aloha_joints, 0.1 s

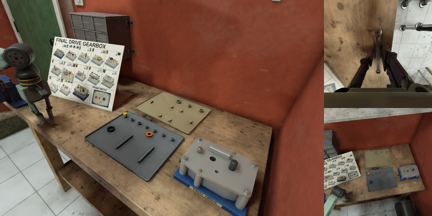R joints -95 95 76 135 76 96 55, 519 147 25, 0 -1 -100, -99 11 0, 23. Torso joints 616. Base. Camera 250 -512 432, 76 37 -54, 46 -89 4
[-1.654, 1.657, 1.327, 2.359, 1.330, 1.679, 0.954, 0.19, 0.616, 0.000, 0.000, 0.000]

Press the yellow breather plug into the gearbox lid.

[-1.611, 1.689, 1.279, 2.336, 1.279, 1.688, 0.922, 0.22, 0.616, 0.000, 0.000, 0.000]
